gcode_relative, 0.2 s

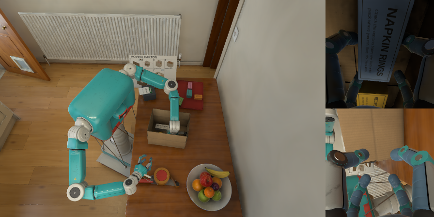R 425 -182 910, 1 94 -34, -70 -24 -67, 44, tips 0 -29 124, 29 0 123, 0 28 123, -29 0 124. L 492 84 781, -1 -1 -100, 92 -39 -1, 72, tips 0 43 123, 44 0 123, 0 -42 123, -43 0 123. Base. Camera 682 -514 2129, -23 50 -83, 90 44 1

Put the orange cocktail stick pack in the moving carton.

T1 G91 G1 X0.0 Y0.0 Z0.0 A0.0 B0.0 C0.0 S43.6
T2 G91 G1 X0.2 Y-0.6 Z41.9 A0.0 B0.0 C0.0 S72.4
